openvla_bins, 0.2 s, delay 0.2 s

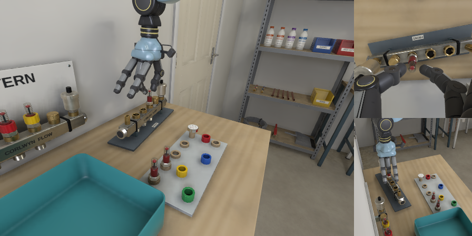R -105 -116 712, -7 89 46, -56 35 -76, 24, tips 0 -25 176, 30 123 159, 0 23 178, -30 124 157. Camera 378, 7 -89 -45

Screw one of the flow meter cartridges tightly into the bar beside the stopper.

128 129 129 133 67 97 41 128 128 128 128 128 128 128 128 128 128 128 128
